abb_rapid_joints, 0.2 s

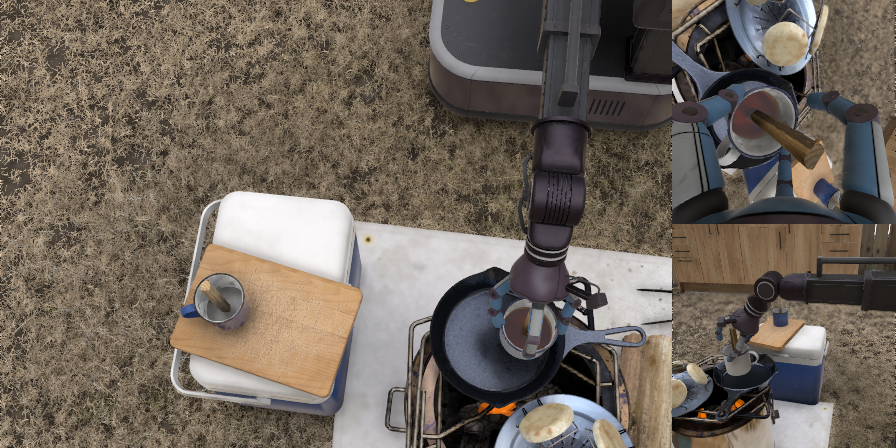R joints -90 114 114 -1 -53 61, 57 818 529, 1 60 -80, 87 38 30, 79, tips 0 -55 147, 32 19 145, -43 26 147. Torso joints 245. Camera 181 1115 1896, 13 -30 -94, -99 -14 -9
MoveAbsJ [-89.7,114.5,114.5,-0.8,-52.8,61.1], vmax, fine, tool0;
g_MoveTo 79.1;
Set_thumb [0.0,-55.0,146.6];
Set_index [32.1,18.8,145.4];
Set_middle [-42.8,26.5,146.7];
Set_torso [245.1];

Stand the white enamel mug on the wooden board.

MoveAbsJ [-89.7,114.5,114.4,-1.0,-52.8,61.3], vmax, fine, tool0;
g_MoveTo 64.2;
Set_thumb [0.0,-48.3,146.3];
Set_index [32.5,19.1,145.5];
Set_middle [-34.0,16.7,145.4];
